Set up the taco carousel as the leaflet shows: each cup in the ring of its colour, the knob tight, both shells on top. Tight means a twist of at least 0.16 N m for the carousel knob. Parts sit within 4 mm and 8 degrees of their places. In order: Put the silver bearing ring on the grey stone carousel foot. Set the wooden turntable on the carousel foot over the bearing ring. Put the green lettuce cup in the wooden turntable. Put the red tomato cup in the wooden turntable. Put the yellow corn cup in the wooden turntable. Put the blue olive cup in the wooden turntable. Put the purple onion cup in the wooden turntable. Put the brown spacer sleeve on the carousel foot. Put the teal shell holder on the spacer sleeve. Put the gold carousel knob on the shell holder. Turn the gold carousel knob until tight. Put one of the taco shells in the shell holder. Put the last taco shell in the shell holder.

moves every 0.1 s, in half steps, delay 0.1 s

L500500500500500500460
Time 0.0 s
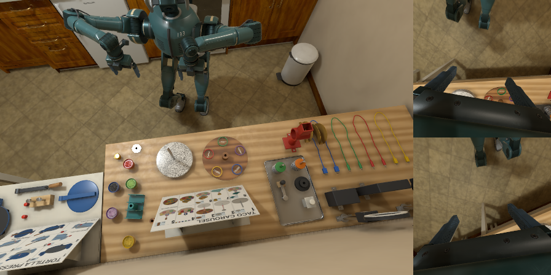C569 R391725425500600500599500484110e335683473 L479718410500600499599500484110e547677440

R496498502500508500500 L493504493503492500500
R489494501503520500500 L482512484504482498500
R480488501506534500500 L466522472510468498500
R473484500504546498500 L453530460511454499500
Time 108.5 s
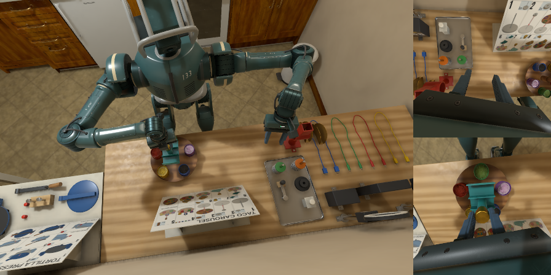C569 R450723323500600501599500517031e375676316 L562697317497594466400500509048e593672399

R498502496499614501500
R497502497500612503500
R497502497500612503500
R496502496501614501500e500484503
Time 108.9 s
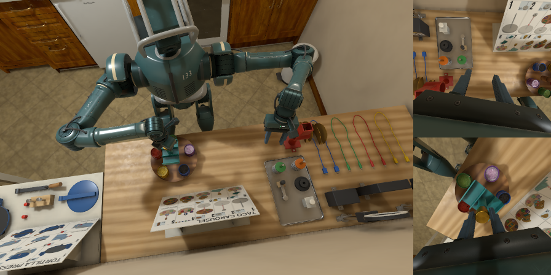C569 R450723322500600500580500439031e375675316 L562697317497594466400500509048e593672399

R496502496501614501500
R496502496500612503500
R494502497500612503500
R496502499501612501500e500484503
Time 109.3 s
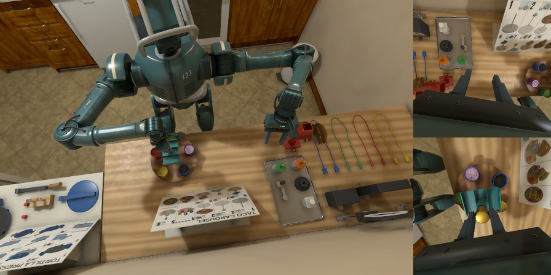C569 R450723322501600500510500400031e375672317 L562697317497594466400500509048e593672400

R496502499501612501500
R496502499501614501500
R496502499501614501500
R496502499501612501500e499480504
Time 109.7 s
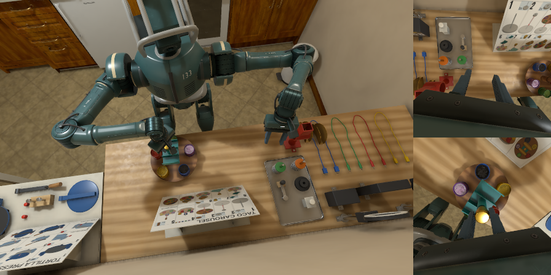C569 R450723322500600499434500425031e375669317 L562697317497594466400500509048e593672400

R496502499501612501500
R497502500501614501500
R497502500501612501500
R497502500500612500500
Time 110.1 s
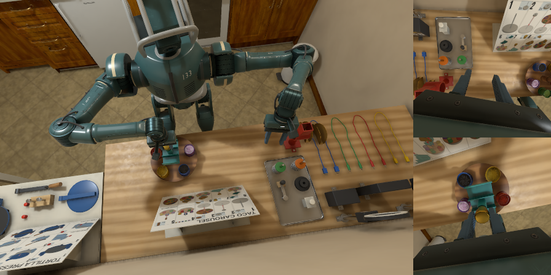C569 R450723322500600500400500498031e375666318 L562697317497594466400500509048e593672400

R497502500500612500500e499484504
R497502500500612500500
R497502500500610500500
R497502500500604500510e500482506
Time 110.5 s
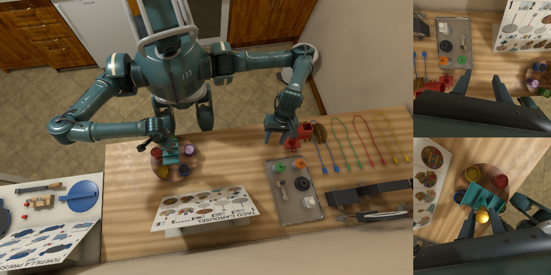C569 R450723322500600500431500572031e375662318 L562697317497594466400500509048e593672400

R499500499500566500500
hold
R501500501
R501500501500492500500
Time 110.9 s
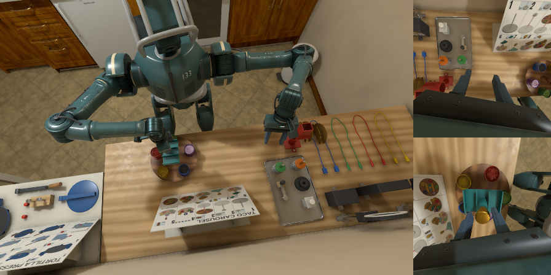C569 R449723322500600500464500593041e375660319 L562697317497594466400500509048e593672399

R500500500500454500500
R500500500500414500500
R500500500500394500500
R500500500500390500500
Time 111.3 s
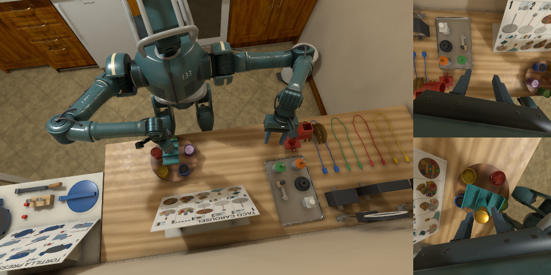C569 R449724322500600500428500570041e375662319 L562697317497594466400500509048e593672400

R500500500500388500500
R500500500500388500500e500512497
R500500500500388500500
R500500500500390500500
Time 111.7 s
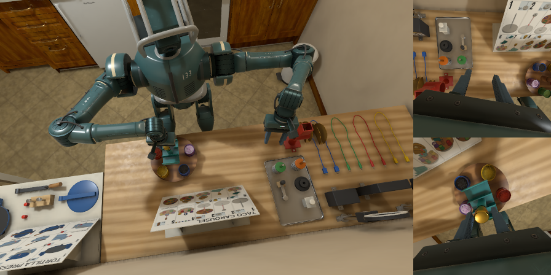C569 R449723322500600500400500495041e375665318 L562697317497594466400500509048e593672400

R500502500500390500500
R500500500500390500500
R500500500500388500500e499508499
R500500500501388499500
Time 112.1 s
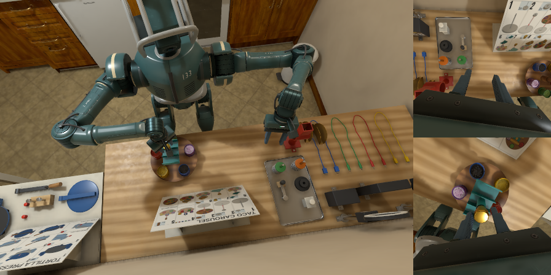C569 R449723322499600500436500423041e375669317 L562697317497594466400500509048e593672400

R500500500501390499500
R500500500500390500500
R500500500500390500500
R500500500500390500500
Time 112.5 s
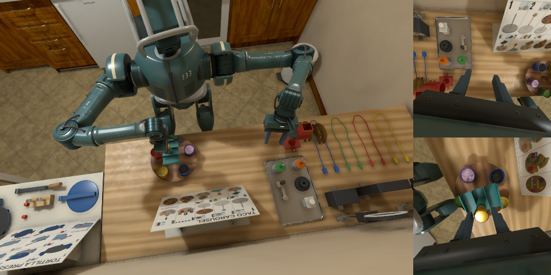C569 R449723322500600500512500401041e375671317 L562697317497594466400500509048e593672400

R500500500500388500500e499506499
R500500500500388500500
R500500500500390500500
R500502500501390499500
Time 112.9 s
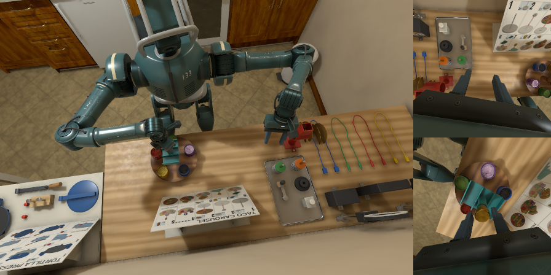C569 R449723322499600500581501442041e375673316 L562696317497594466400500509048e593672400

R500500500500388500500
R500500500500388500500
R500500500500388500500
R500500500500390500500e500502500
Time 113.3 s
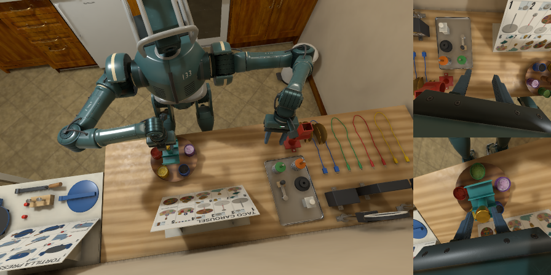C569 R449724322500600500598500520041e375677316 L562697317497594466400500509048e593672400

R500500500500388500500
R500500500500390500500
R500500500500390500500
R500500500500396500500
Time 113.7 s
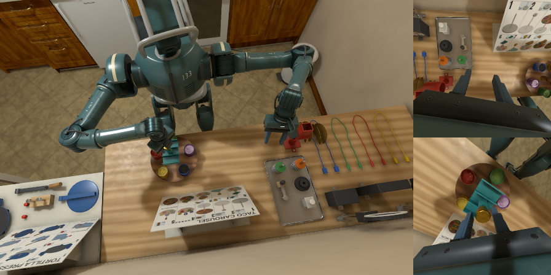C569 R449724322500600500552500585041e375678316 L562697317497594466400500509048e593672399

R500500500500434500500
R500500500500476500500
R501500501500496500500
hold
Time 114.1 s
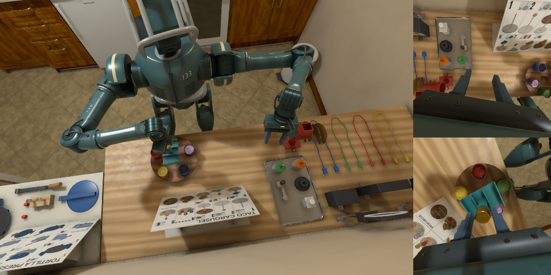C569 R449723322500600500515500599041e376680316 L562697317497594466400500509048e593672399

hold
hold
R500500500500500500484
hold
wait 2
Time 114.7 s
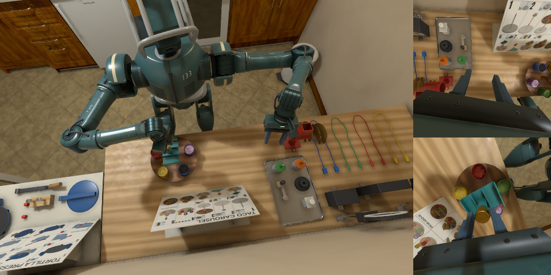C569 R449723322499600500515500599032e376680316 L562697317497594466400500509048e593672399

hold
R500500497500500500493
R500500497500524500504
R499500499500568500500
R499500499500602500500e496488502
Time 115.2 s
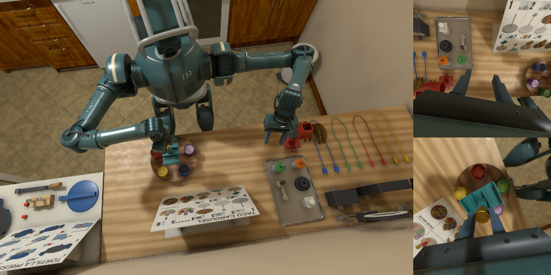C569 R449723322499600500521500598031e376680316 L562697317497594466400500509048e593672399

R500500497500612500500
R500500497500612500500
R500500497500612500500e499490501
R500500497500612500500
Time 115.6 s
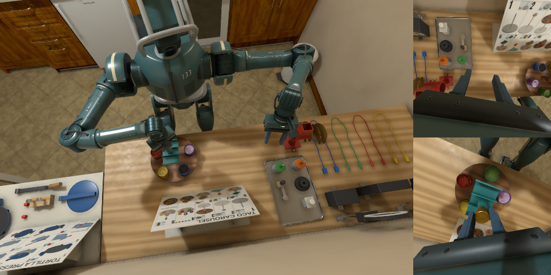C569 R450724322500600500583500556031e376678316 L562697317497594466400500509048e593671400

R498500496500614500500
R498500496500614500500e497486503
R497500497499614501500
R497502497499614501500
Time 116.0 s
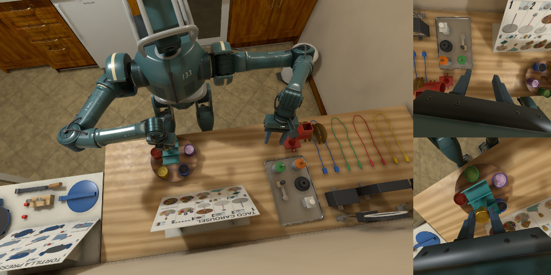C569 R450724323500600501597500477031e375675316 L562697317497594466400500509048e593672400

R497502497499612501500
R497502497500612503500e499484501
R497502497501612501500
R496502499501614501500
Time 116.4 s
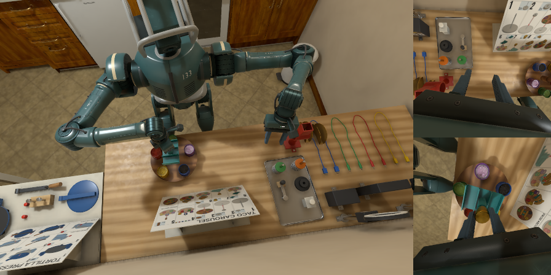C569 R450724322500600500550500413031e375673316 L562696317497594466400500509048e593672400

R496502499500614503500
R496502499500612503500
R496500499501612501500e497484503
R496500499501612501500
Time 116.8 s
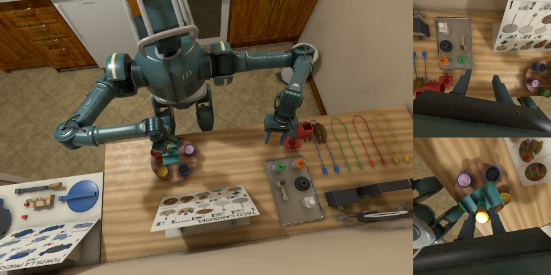C569 R450724322500600500470500405031e375671317 L562697317497594466400500509048e593672400

R496502499501612501500
R496502499501614501500e499484504
R497502500501614501500
R497502500500612500500
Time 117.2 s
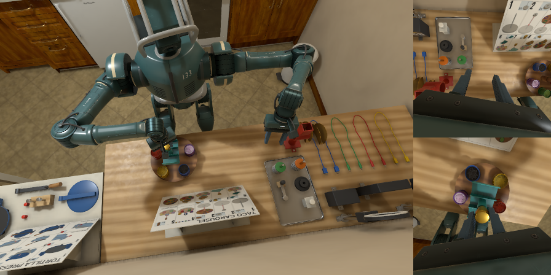C569 R450724322500600500410500457031e375667317 L562697317497594466400500509048e593672400

R497502500500612500500
R497502500501612501500
R497502500501612501500e499480504
R497502500500610500500
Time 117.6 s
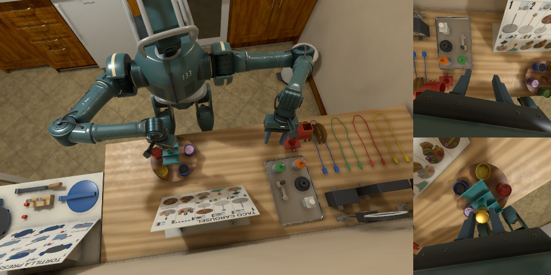C569 R450724322500600500407500538031e375665318 L562697317497594466400500509048e593672399

R497502500499610501500
R499500499501586501510
R499500499501544501500
hold
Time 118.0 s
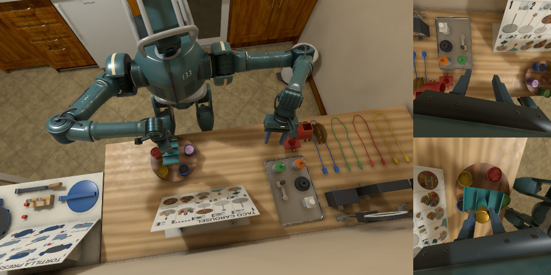C569 R450724322500600500458500591033e375661319 L562697317497594466400500509048e593672400

hold
R501500501500474500500
R500500500499430499500
R500500500499400499500
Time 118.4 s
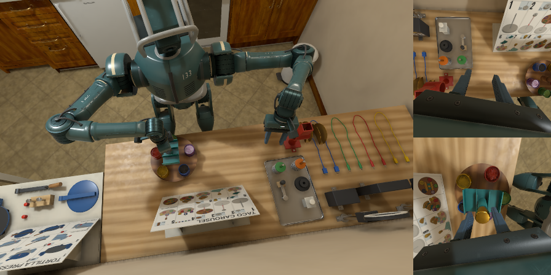C569 R449724322500600501457499590041e375661319 L562697317497594466400500509048e593672400

R500500500500390500500e500510497
R500500500500388500500
R500500500500388500500
R500500500500390500500
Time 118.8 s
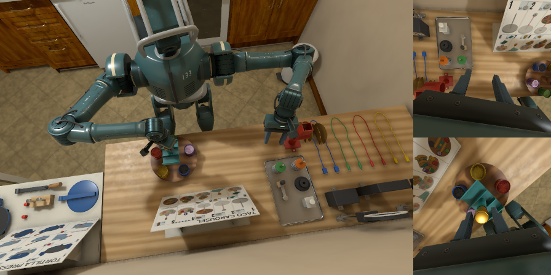C569 R449724322500600500406500535041e375664318 L562697317497594466400500509048e593672400

R500500500500390500500
R500500500500388500500
R500502500500388500500
R500502500500388500500e499506499
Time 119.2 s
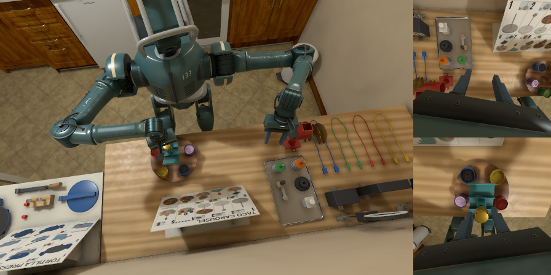C569 R449724322499600500411500455041e375668317 L562697317497594466400500509048e593672400

R500500500501390499500
R500498500501390499500
R500500500499388499500
R500500500499388499500
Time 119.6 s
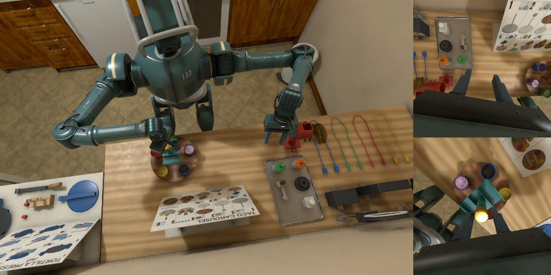C569 R449724322500600501473501404041e375670317 L562697317497594466400500509048e593672400

R500500500500390500500
R500500500500390500500
R500500500500388500500
R500500500500388500500e501508499
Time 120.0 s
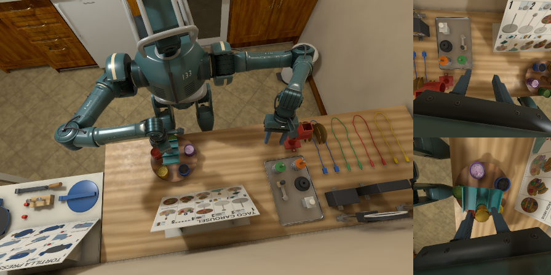C569 R449724322500600500552500414041e375674316 L562697317497594466400500509048e593672400

R500500500500388500500
R500500500500390500500
R500502500500390500500
R500500500500390500500
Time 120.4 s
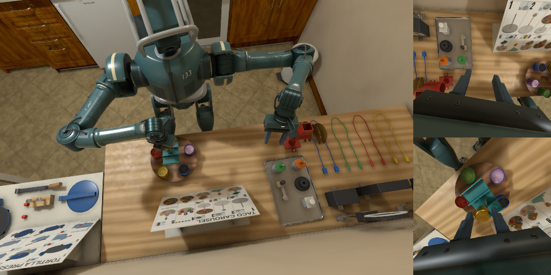C569 R449724322500600500598500480041e375676316 L562697317497594466400500509048e593672400

R501500501500388500500e501506499
R500500500500388500500
R500500500500390500500
R500500500500390500500
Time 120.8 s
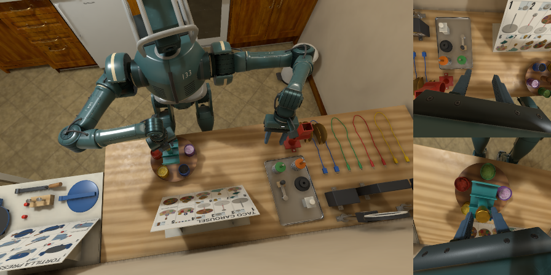C569 R449724322500600500581500558041e375678316 L562696317497594466400500509048e593671400

R500500500500390500500
R500500500500412500500
R500500500500456500500
hold
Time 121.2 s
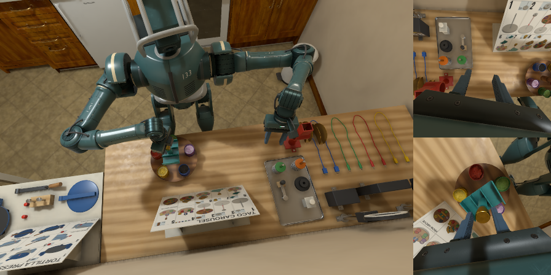C569 R449724322500600500520500598041e376680316 L562697317497594466400500509048e593671400

hold
R500500500500500500483
hold
hold
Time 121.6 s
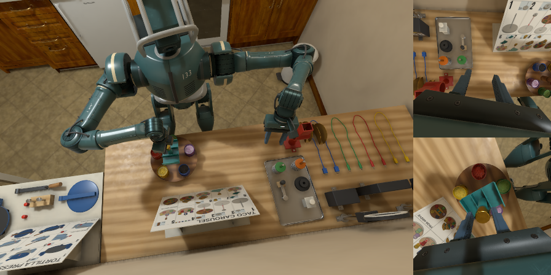C569 R449724322500600500514500599038e376680316 L562697317497594466400500509048e593671400

hold
R501500499500508500500
R501500499500546500500e499488501
R501500499500588500504
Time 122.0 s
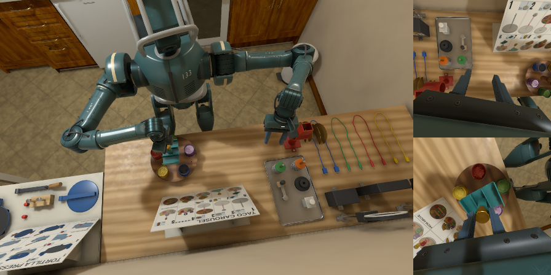C569 R449724322500600501516499599031e376680316 L562697317497594466400500509048e593671400

R500500497500610500500
R500500497500612500500
R500500497499612501500
R500500497499614501500
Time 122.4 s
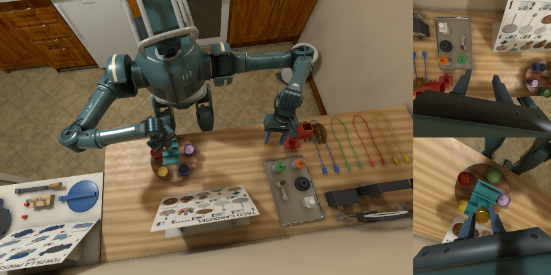C569 R450724323500600501577500564031e375678316 L562696317497594466400500509048e593673399

R498500496499612501500
R498500496499612501500e499482501
R498500496499612501500
R498500496499614501500
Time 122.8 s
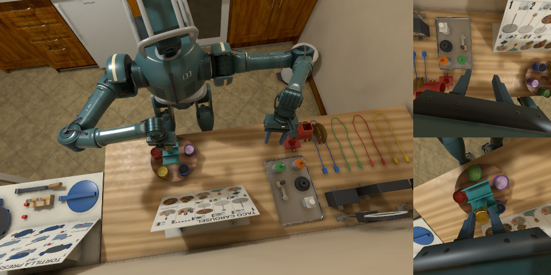C569 R450724323500600501599500488031e375676316 L562696317497594466400500509048e593672399

R496500496500614503500
R496500496500614503500
R496500496500612503500e499484501
R496500496500612503500
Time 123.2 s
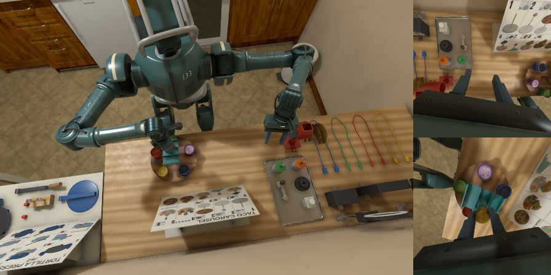C569 R450724322501600500558500419031e375674316 L562697317497594466400500509048e593672399

R494502497500614503500
R494500497501614501500
R496500499501612501500e497484503
R496500499501612501500
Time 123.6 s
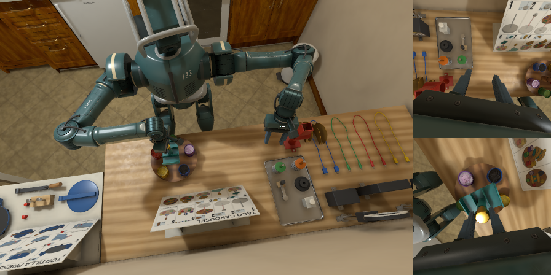C569 R450724322501600500480500402031e375672317 L562697317497594466400500509048e593672400

R494500500501614501500
R494500500501612501500
R494500500501612501500e499482504
R496500502503612500500
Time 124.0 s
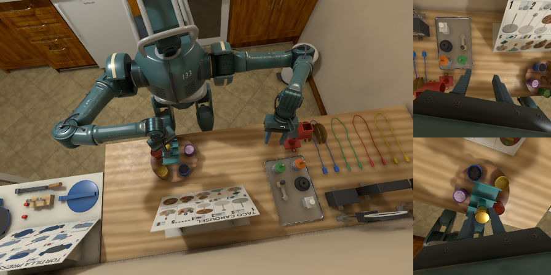C569 R450724322500600499414500448031e375669317 L562697317497594466400500509048e593672400

R496500502503612500500
R497500500501612501500
R497500500500612500500e500478506
R497500500500614500500
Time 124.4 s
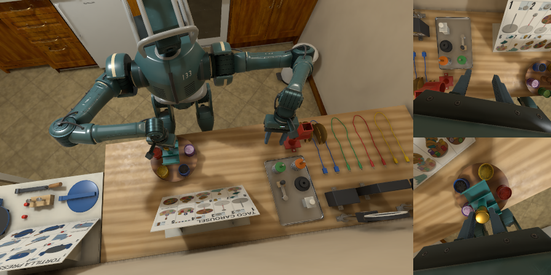C569 R450724322500600500404500527031e375666318 L562697317497594466400500509048e593672399

R497500500501612501500
R499500501501604501510
R500500500500566500500
R500500500
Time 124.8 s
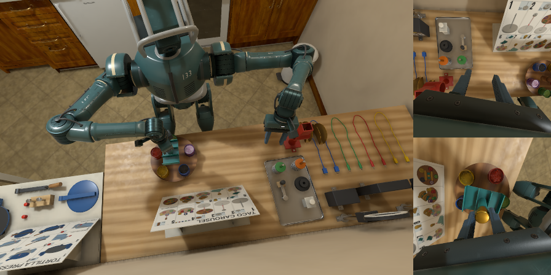C569 R450724322500600500454500589033e375662319 L562697317497594466400500509048e593672399

R500500500501504501500
R500500500501492501500
R500500500500454500500
R500500500500414500500
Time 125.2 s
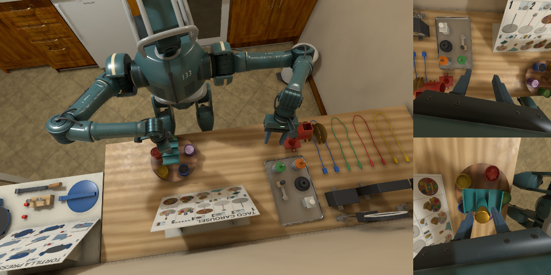C569 R450724322500600501462499592041e375662319 L562697317497594466400500509048e593672399

R500500500500392500500
R500502500500388500500
R500500500499390499500e499510499
R500500500499390499500
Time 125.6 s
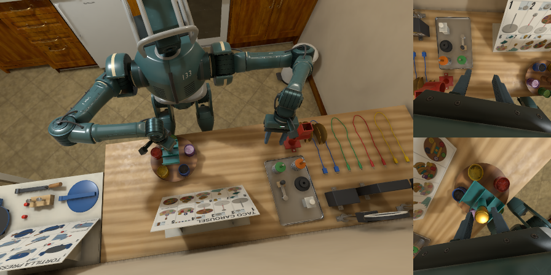C569 R450724322500600501410499544041e375665318 L562697317497594466400500509048e593672399

R500500500500388500500
R500500500500388500500
R500500500500388500500
R500500500500390500500
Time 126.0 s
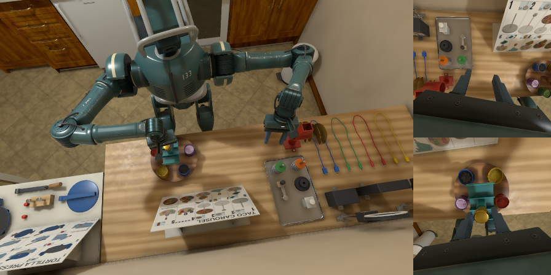C569 R450724322500600500407500464041e375668317 L562697317497594466400500509048e593672399

R500500500500390500500e499506499
R500500500500390500500
R500500500500388500500
R500500500500390500500
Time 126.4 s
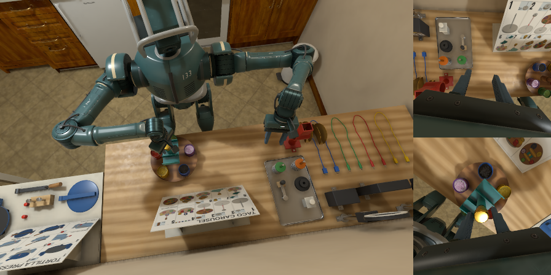C569 R449724322499600500463500407041e375670317 L562696317497594466400500509048e593672399

R500500500501390499500
R500500500501388499500
R500500500500388500500
R500500500500390500500e501506499
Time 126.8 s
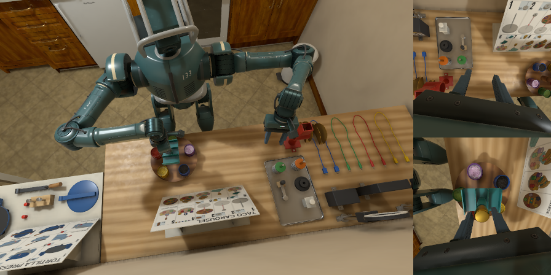C569 R449724322500600501543501410041e375674316 L562697317497594466400500509048e593672399

R500500500500390500500
R500500500500388500500
R500502500500388500500
R500500500500390500500
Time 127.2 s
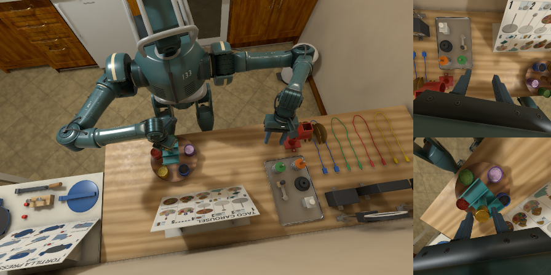C569 R449724322499600500595501470041e375676316 L562697317497594466400500509048e593672400

R500500500500390500500e500502500
R500500500500388500500
R500500500500388500500
R500500500501388499500
